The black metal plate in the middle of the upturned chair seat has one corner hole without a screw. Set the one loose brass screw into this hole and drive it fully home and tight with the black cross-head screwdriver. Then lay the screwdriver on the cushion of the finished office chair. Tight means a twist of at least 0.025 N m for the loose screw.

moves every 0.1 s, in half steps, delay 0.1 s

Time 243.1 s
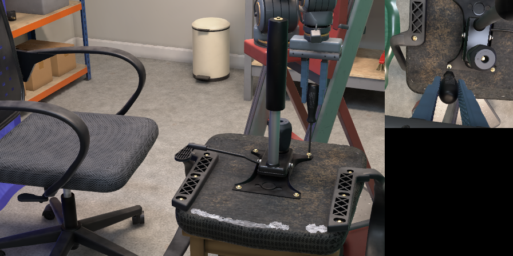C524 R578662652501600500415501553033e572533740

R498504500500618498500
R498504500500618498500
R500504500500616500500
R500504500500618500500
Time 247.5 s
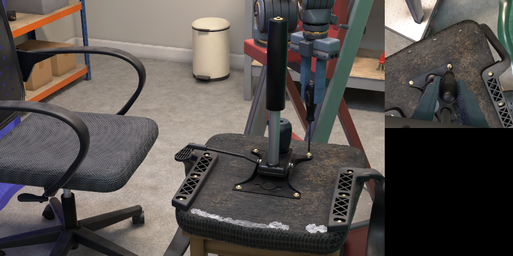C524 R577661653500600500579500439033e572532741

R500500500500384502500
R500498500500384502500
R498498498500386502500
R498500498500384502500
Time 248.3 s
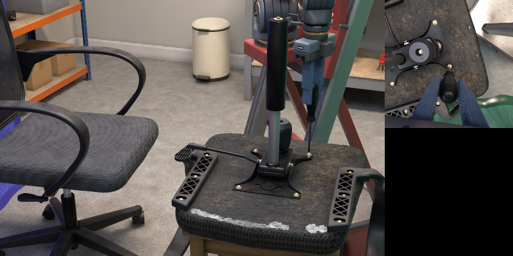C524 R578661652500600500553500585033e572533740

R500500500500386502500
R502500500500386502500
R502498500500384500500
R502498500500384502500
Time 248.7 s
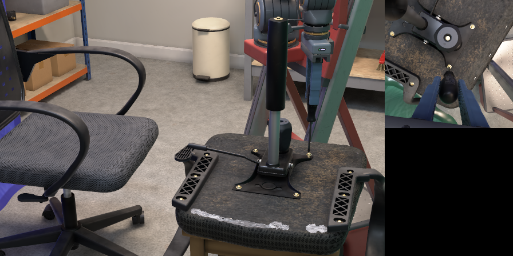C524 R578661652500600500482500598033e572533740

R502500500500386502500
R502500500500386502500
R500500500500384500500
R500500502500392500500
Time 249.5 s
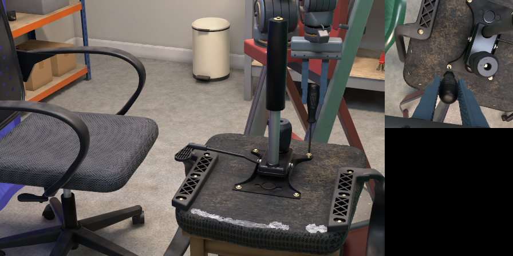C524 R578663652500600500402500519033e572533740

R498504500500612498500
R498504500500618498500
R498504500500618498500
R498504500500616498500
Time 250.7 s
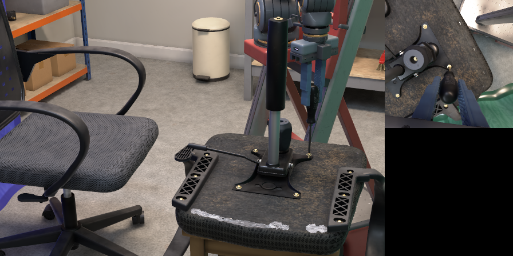C524 R577663652500600500588500547033e572533739

R500502502500618498500
R500504502500616500500
R502504502500618500500
R502504500500616500500
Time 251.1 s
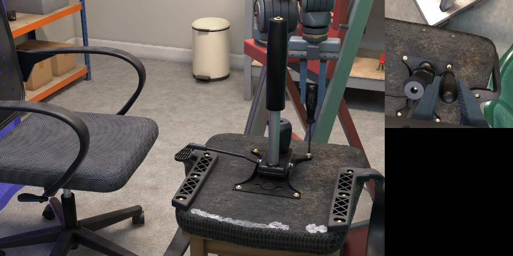C524 R578663653500600500590500456033e572533740

R500502500500616498500
R500502500500616498500
R502502500500618498500
R502502500500618500500
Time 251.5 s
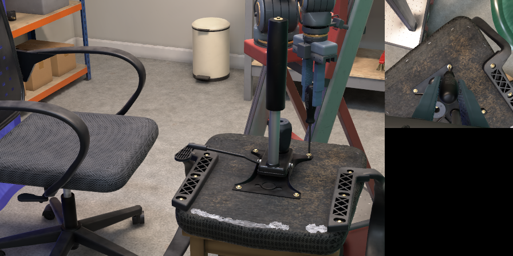C524 R578663653500600500527500404033e572533740

R500504500500618498500
R500502500500616498500
R500502498500614498500
R502502498500616500500
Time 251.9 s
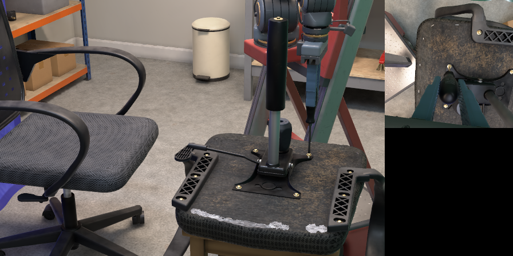C524 R578663653500600500446501416033e572533739

R500502498500616500500
R500502500498610500500
R498502500498570500500
R498502500500526500500
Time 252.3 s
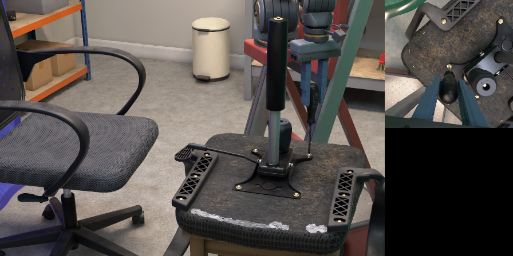C524 R578663652500600500404500471033e572533740

hold
hold
R502496500
R502490502500492502500
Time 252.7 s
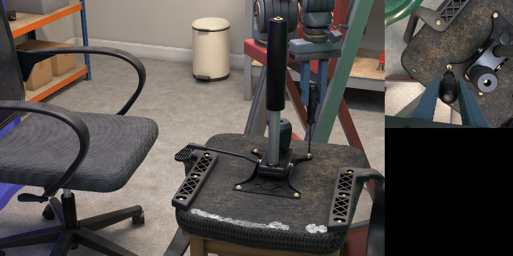C524 R578663652500600500404501473033e572533739

R502488502500452502500
R500494502500410500500
R498498502500390500500
R498498502500386502500
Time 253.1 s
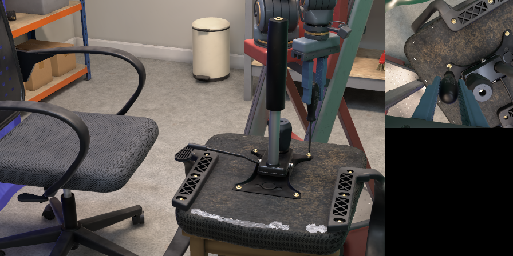C524 R578662653500600500431500428033e572532740

R500498502500384502500
R500500500500384502500
R498500500500384500500
R498500500500384500500
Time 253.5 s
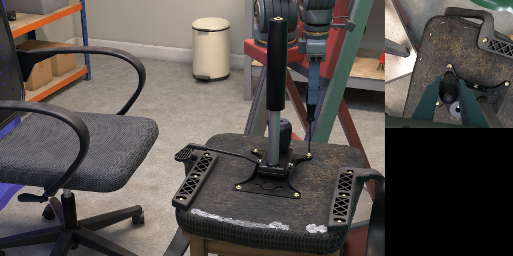C524 R578662653500600500508500400033e572532741

R498500502500386502500
R498498502500386502500
R498498500500386502500
R498500498500384502500
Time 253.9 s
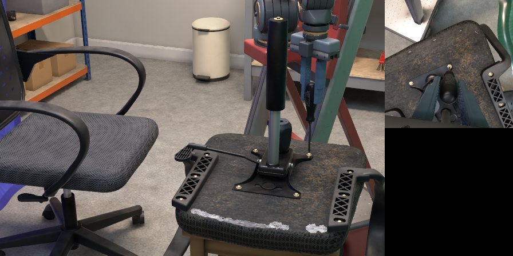C524 R578661653500600500579500439033e572532741

R498500498500384502500
R498500498500384502500
R498498498500384502500
R500498498500384502500
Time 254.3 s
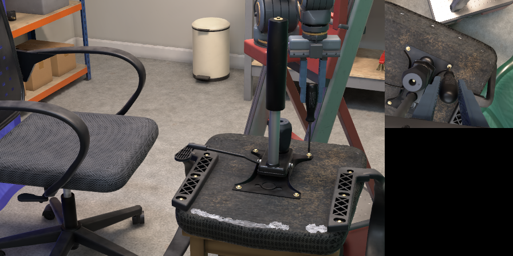C524 R577662652500600500598500517033e572532740

R500500498500384502500
R500500498500384502500
R500500498500384502500
R502498500500386502500
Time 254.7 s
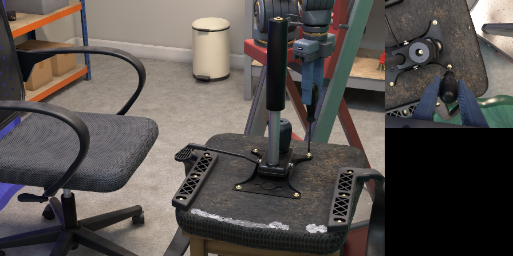C524 R577662652500600500553500585033e572533740

R502500500500384502500
R502500500500384502500
R502500500500384502500
R502498500500386500500
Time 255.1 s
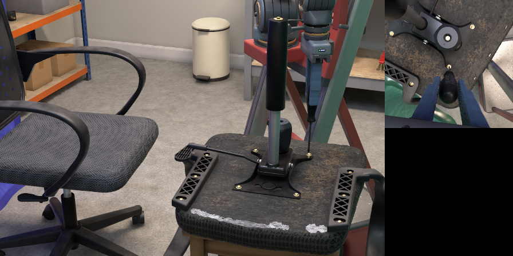C524 R578662652500600500472500596033e572533740

R502498500500386500500
R502500500500384502500
R502500500500384502500
R502500502500392500500
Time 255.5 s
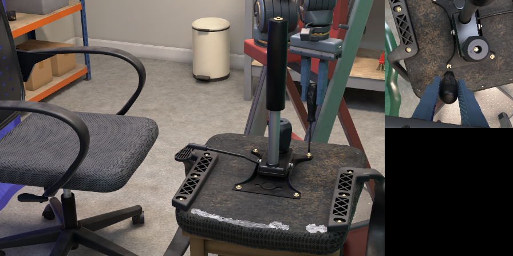C524 R578662652500600500410500543033e572533740

R500506502500432500500
R500510500500480500500
R500508498500542500500
R498504500500590498500
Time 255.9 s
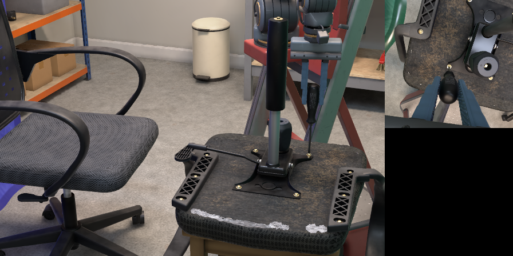C524 R578663652500600500402500519033e572533739

R498504500500612498500
R498504500500616498500
R498504500500616500500
R498504502500618500500
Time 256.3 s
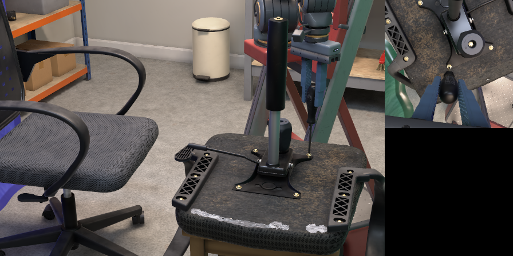C524 R578663652500600500453500589033e572533739

R498504502500616500500
R498504502500616498500
R498504502500618498500
R498504502500618500500
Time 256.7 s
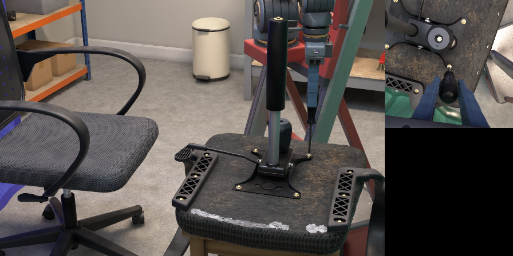C524 R578663652501600500524500597033e572533739

R500504502500616500500
R500504502500616498500
R500504502500616498500
R500504502500616498500
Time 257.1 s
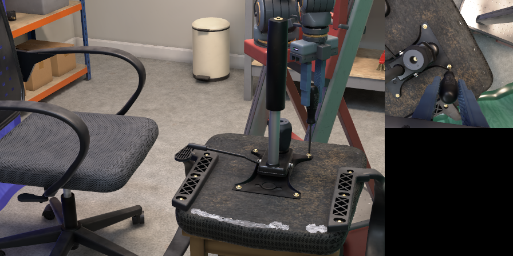C524 R577663652500600500589500546033e572533740

R500504502500616498500
R500504502500618498500
R502504502502618498500
R502504502502618498500
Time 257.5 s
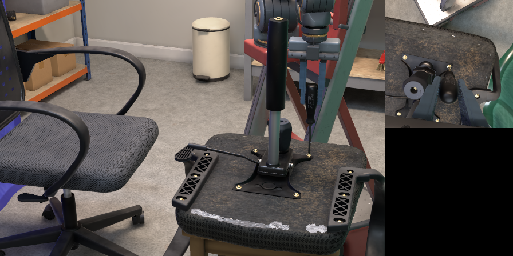C524 R578663653501600500590499456033e572533740

R502504502500616500500
R502504502500616498500
R502504500500618498500
R502504500502618498500
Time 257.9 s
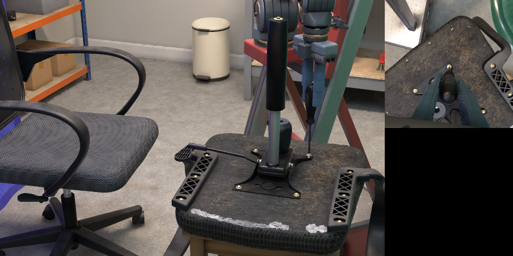C524 R578663653500600500537499407033e572533740

R502504500500616498500
R500504500500618498500
R500504498500618498500
R500504498500618498500
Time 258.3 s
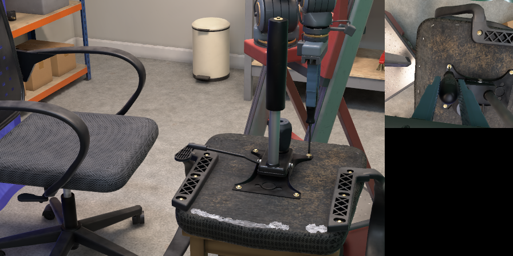C524 R578663653500600500446500416033e572533739

R500504500500616500500
R500504500500610500500
R500504500500570500500
R498504500500528500500
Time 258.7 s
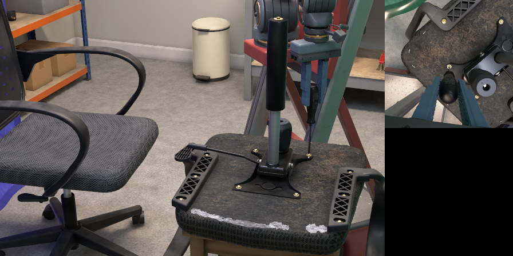C524 R578663652500600500405500470033e572533739

hold
hold
R500496500
R502490502500492502500
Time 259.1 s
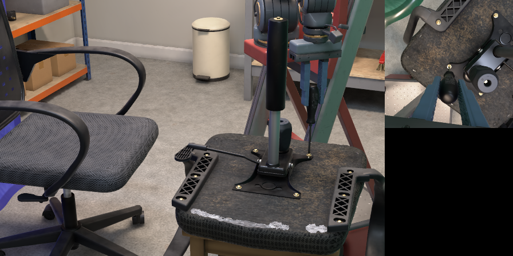C524 R578663652500600500404501473033e572533739

R502488502500454502500
R500494502500412500500
R498498502500390500500
R498500502500386502500
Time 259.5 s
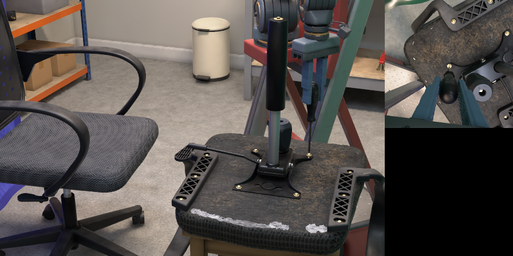C524 R578662653500600500431500428033e572532740

R500498502500384502500
R500498502500384502500
R498498500500384500500
R498500500500384502500
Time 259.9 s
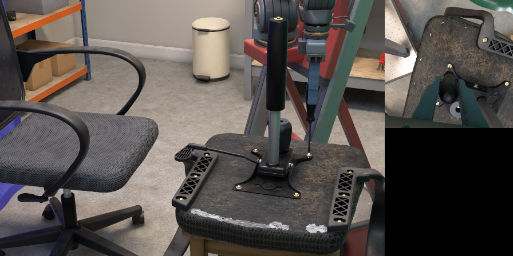C524 R578662653500600500507500400033e572532741

R498500500502384502500
R498500500500384502500
R498500500500386502500
R498500500500386502500
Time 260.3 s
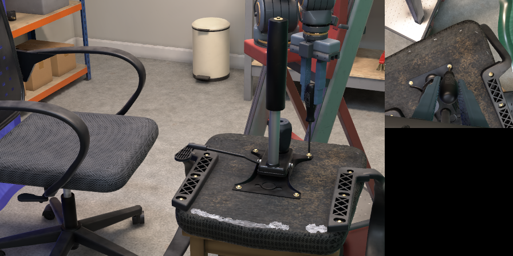C524 R577662653500600500579500438033e572532741

R498500498500384502500
R498500498500384502500
R500498498500384502500
R500498498500386502500
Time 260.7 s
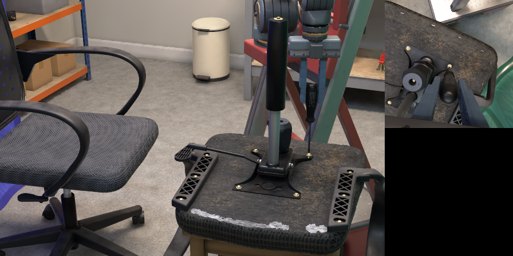C524 R577662652500600500598500518033e572533740

R500500498500384502500
R500500498500384502500
R500500498500384502500
R502498498500386502500
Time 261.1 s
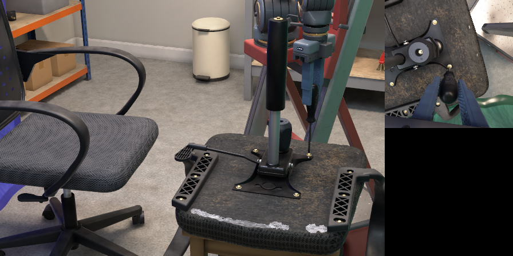C524 R577662652500600500553500585033e572533740

R502498500500386502500
R502500500500384502500
R502500500500384502500
R502500500500384502500
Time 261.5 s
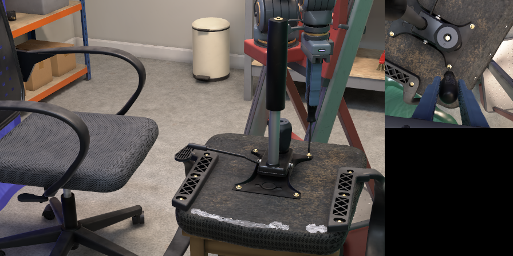C524 R578662652500600500473500596033e572533740

R502498500500384502500
R502500500500384500500
R502500502500384500500
R500500502500392502500
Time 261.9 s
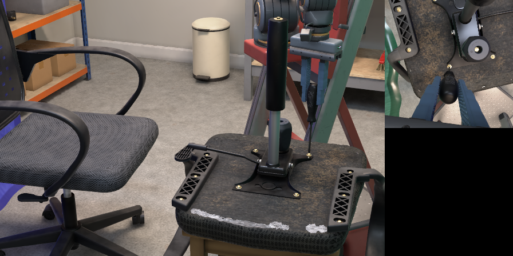C524 R578662652500600500410500543033e572533740

R500504502500432502500
R500510500500480500500
R500510500500542498500
R498504500500590498500
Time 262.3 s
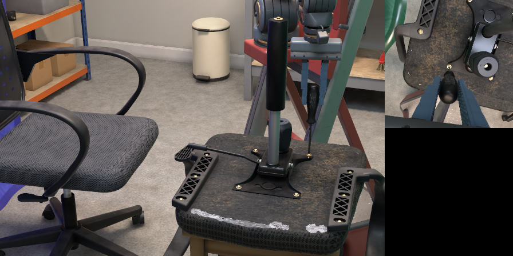C524 R578663652500600500404500526033e572533739

R498504500500612500500
R498504500500616498500
R498504500500618498500
R498504500500618498500
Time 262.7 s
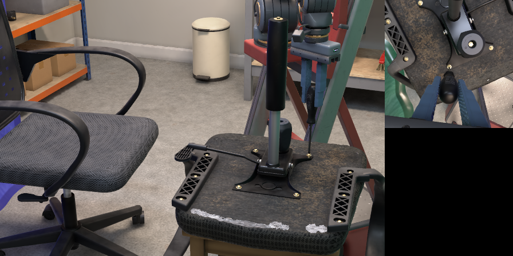C524 R578663652501600500453501588033e572533739

R498504500500616500500
R498504500500616500500
R498504502500618498500
R498504502500618498500
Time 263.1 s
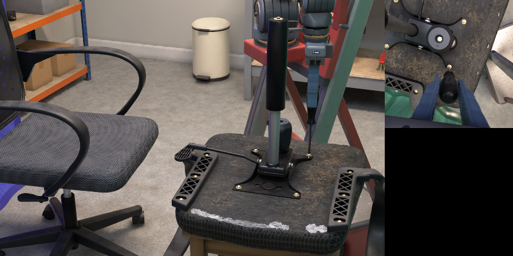C524 R578663652500600500534500594033e572533739

R500504502500616500500
R500504502500616500500
R500504502500618498500
R500504502500618498500
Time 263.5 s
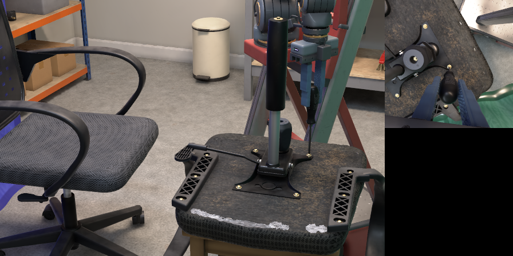C524 R577663652500600500593500538033e572533739

R500504502500618498500
R500504502500616500500
R502504502500616500500
R502504502500618500500
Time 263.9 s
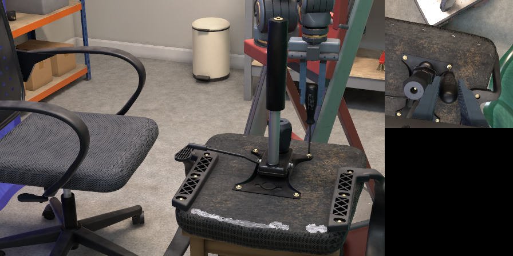C524 R578663653500600500594500466033e572533739

R502502502500618498500
R500502500500618498500
R502502500500618498500
R502502500500616498500
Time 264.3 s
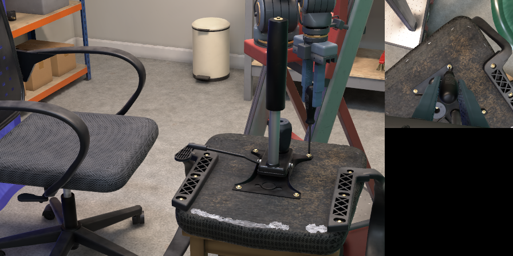C524 R578663653500600500527500404033e572533740

R502504498500616498500
R500504498500616498500
R500502498500616498500
R500502500498616500500
